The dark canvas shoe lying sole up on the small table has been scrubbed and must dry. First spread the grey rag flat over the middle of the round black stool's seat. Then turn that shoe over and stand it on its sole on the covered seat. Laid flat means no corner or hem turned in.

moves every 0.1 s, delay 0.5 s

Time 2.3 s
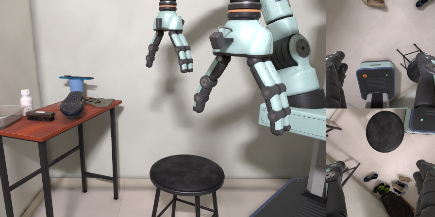C515 R505526500500600500571500430152t500408677i515590678m485590678e580424534 L538537387500600500429500570152t500592677i515409678m485409678e622451414

hold
R498501504500504500500t500504500i500497500m500497500
R495503509500511501500t500507500i500493500m500493500
R490506517501521503500t500510500i500490500m500490500
R485508525501530504500t500510500i500490500m500490500
R482509530501536505500t500509500i500490500m500490500
R481510532501538505500t500507500i500490500m500490500
R481509531501538505500t500506499i500490499m500490499
R481509532500538506500t500506499i500490499m500490499
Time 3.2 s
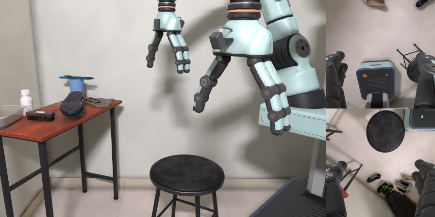C515 R504527502499600500564501423148t500414677i515585679m485585679e580424534 L538537387500600500429500570152t500592677i515409678m485409678e622451414

R481510531500538506500t500506500i500489500m500489500
R481510531500538506500t500507500i500489500m500489500
R481510531499538507500t500508500i500489500m500489500
R481510531499538507500t500509500i500489500m500489500
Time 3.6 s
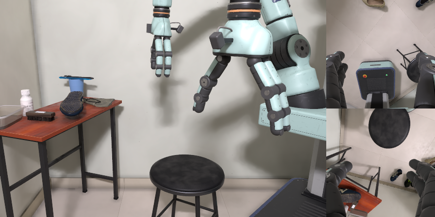C515 R495531516493600504510505401122t500426677i515570678m485570678e578425534 L538537387500600500429500570152t500592677i515409678m485409678e622451414

R482510532498538508500t500509500i500489500m500489500
R481510531498537508500t500509500i500488500m500488500
R481509532498537509500t500509500i500488500m500488500
R481510531497537509500t500509500i500488500m500488500
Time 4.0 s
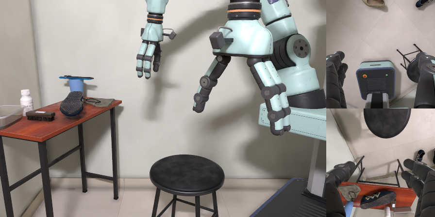C515 R488535528489599508463504407103t500433677i515559678m485559678e575426534 L538537387500600500429500570152t500592677i515409678m485409678e622451414

R481510531496537510500t500509500i500488500m500488500
R481510531496537510500t500510500i500488500m500488500
R481509532496537510500t500511500i500495500m500495500
R481510531495537510500t500511500i500496500m500496500
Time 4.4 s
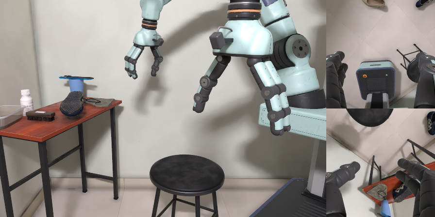C515 R480539541484598513420495440079t500444677i515545678m485545678e570428533 L538537387500600500429500570152t500592677i515409678m485409678e622451414

R481510532495537511500t500511500i500498500m500498500
R481510532495536512500t500501500
R481510531494536513500t500506499i500493499m500493499
R481509531494536513500t500502500i500499500m500499500
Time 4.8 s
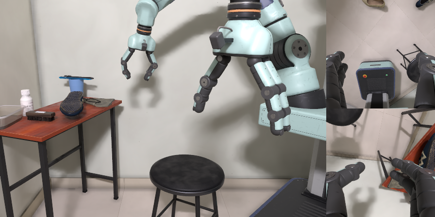C515 R472543554480596517402481490054t500455677i515531678m485531678e563432532 L538537387500600500429500570152t500592677i515409678m485409678e622451414

R481510532494536513500t500505500i500501500m500501500
R480510533493535513500t500503500i500499500m500499500
R478511535493535514500i500502500m500502500
R477512538492535514500
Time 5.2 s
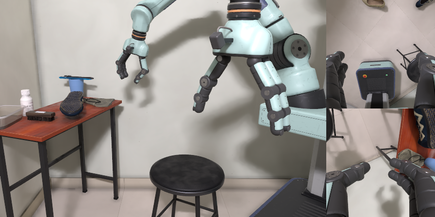C515 R464547567475594522415468542042t500464677i515529678m485529678e556437531 L538537387500600500429500570152t500592677i515409678m485409678e622451414

R475513540492535515500
R474514543492534515500
R474514544492533515500
R474514544491532515500
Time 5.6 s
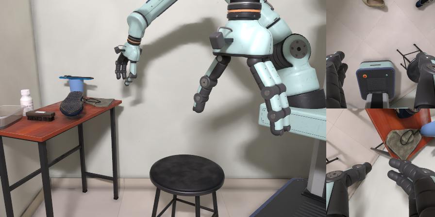C515 R455552581471592526454462580035t500469676i515527678m485527678e547444530 L538537387500600500429500570152t500592677i515409678m485409678e622451414

R478511536493527513500
R485508525495518510500
R491504513498510506500
hold
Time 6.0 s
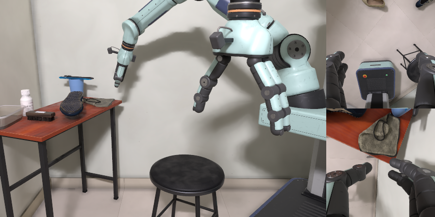C515 R445557598468589531506469595037t500469676i515529678m485529678e537456532 L538537387500600500429500570152t500592677i515409678m485409678e622451414

hold
hold
hold
R499504502
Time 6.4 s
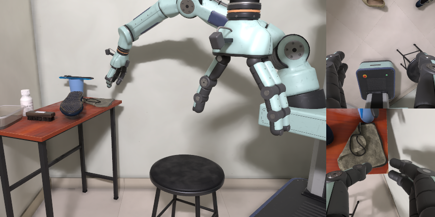C515 R437562612465587534542482589037t500469676i515529678m485529678e529470538 L538537387500600500429500570152t500592677i515409678m485409678e622451414

R497511505
R494520510
R491527514
R491531516
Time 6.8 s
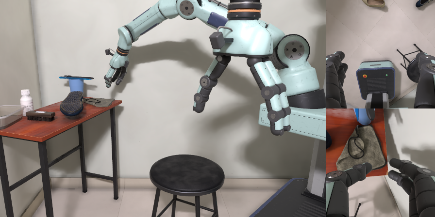C515 R436562612464587535544482588037t500469676i515529678m485529678e528472538 L538537387500600500429500570152t500592677i515409678m485409678e622451414

R491531516
R492527512
R494522508
R497516504
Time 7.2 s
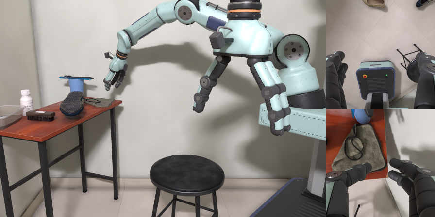C515 R434567615465587535543482588037t500469676i515529678m485529678e527476540 L538537387500600500429500570152t500592677i515409678m485409678e622451414

R500511502
R501508500
hold
Rt500499501
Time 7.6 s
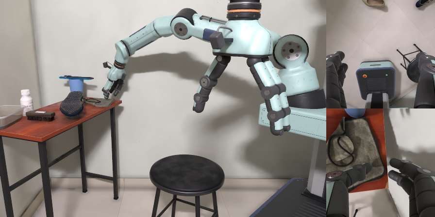C515 R431580621465587535543482588037t500469676i515529678m485529678e524490546 L538537387500600500429500570152t500592677i515409678m485409678e622451414

Rt500498502
Rt500497502
Rt500500501i500497500m500497500
Rt500503501i500496500m500496500
